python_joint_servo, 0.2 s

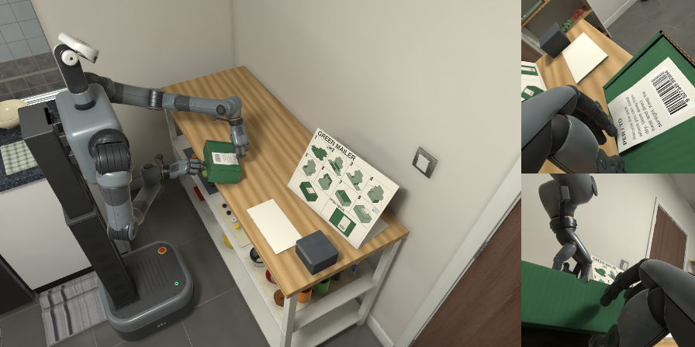R joints -13 12 -59 92 -99 -82 128, 401 -36 925, 84 -13 -53, 40 -51 76, 23, tips 17 19 124, 26 73 125, 6 44 75, -13 40 67. L joints 53 19 -47 76 71 -77 -42, 580 -43 950, 1 14 -99, 7 99 14, 24, tips 17 -27 123, 25 -67 125, 6 -67 125, -13 -40 67. Torso joints 744. Base. Camera 48 -1223 2113, 34 62 -71, 87 -48 0
right.servo_j([-0.229, 0.215, -1.033, 1.597, -1.726, -1.437, 2.233])
right.gripper.move(0.023)
right.move_thumb(0.017, 0.019, 0.124)
right.move_index(0.026, 0.073, 0.125)
right.move_middle(0.006, 0.044, 0.075)
right.move_ring(-0.013, 0.040, 0.067)
left.servo_j([0.931, 0.332, -0.820, 1.335, 1.240, -1.350, -0.737])
left.gripper.move(0.024)
left.move_thumb(0.017, -0.027, 0.123)
left.move_index(0.025, -0.067, 0.125)
left.move_middle(0.006, -0.067, 0.125)
left.move_ring(-0.013, -0.040, 0.067)
torso.move(0.744)
base.move(0.000, 0.000, 0.000)

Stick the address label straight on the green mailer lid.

right.servo_j([-0.217, 0.216, -1.027, 1.575, -1.719, -1.426, 2.242])
right.gripper.move(0.019)
right.move_thumb(0.017, 0.022, 0.123)
right.move_index(0.025, 0.065, 0.124)
right.move_middle(0.006, 0.044, 0.073)
right.move_ring(-0.013, 0.040, 0.065)
left.servo_j([0.929, 0.331, -0.829, 1.323, 1.234, -1.350, -0.744])
left.move_middle(0.006, -0.068, 0.124)
left.move_ring(-0.013, -0.041, 0.067)
